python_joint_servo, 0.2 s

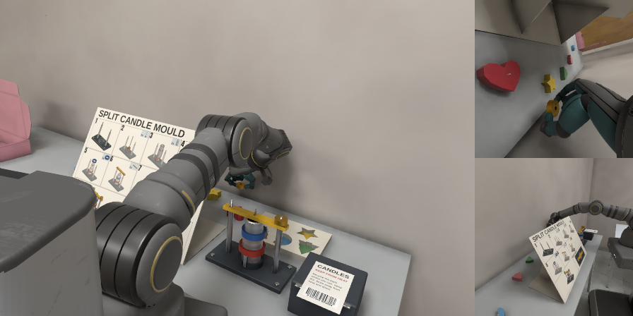R joints 8 67 -5 46 53 61 -131, 675 8 852, 42 -2 -91, 3 100 0, 13, tips 14 21 91, 14 56 92, 5 38 53. Torso joints 525. Base. Camera -250 -199 1313, 91 22 -36, 26 -96 7
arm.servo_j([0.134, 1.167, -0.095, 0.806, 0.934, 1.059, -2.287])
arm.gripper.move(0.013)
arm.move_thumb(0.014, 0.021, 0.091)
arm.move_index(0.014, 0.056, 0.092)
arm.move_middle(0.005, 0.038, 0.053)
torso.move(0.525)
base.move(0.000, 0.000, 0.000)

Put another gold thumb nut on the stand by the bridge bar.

arm.servo_j([0.121, 0.938, -0.119, 1.020, 0.934, 1.083, -2.284])
arm.gripper.move(0.000)
arm.move_thumb(0.015, 0.029, 0.088)
arm.move_index(0.016, 0.046, 0.088)
arm.move_middle(0.005, 0.037, 0.053)
